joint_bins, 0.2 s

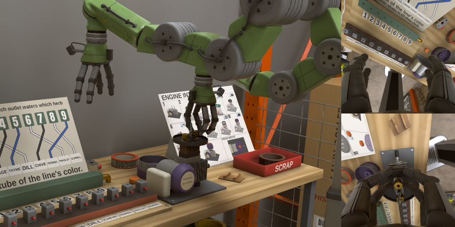R joints 13 -30 71 68 127 139 -41, 429 -275 194, 1 0 -100, -91 42 0, 23, tips 18 -20 147, 18 19 146, -18 20 147, -18 -20 147. L joints -15 34 51 25 124 142 -122, 628 50 332, 0 0 -100, 14 -99 0, 126, tips 18 74 147, 18 -74 147, -18 -74 147, -18 74 147. Torso joints 845. Base. Camera -265 1408 635, 42 -88 -21, -90 -44 5

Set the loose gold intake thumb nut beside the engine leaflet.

125 131 113 147 117 141 211 30 128 132 129 128 124 129 128 124 128 128 133 128 128 128 128 128 128 128 128 255 128 128 128 128 128 128 128 128 128 128 128 128 128 128 128 128
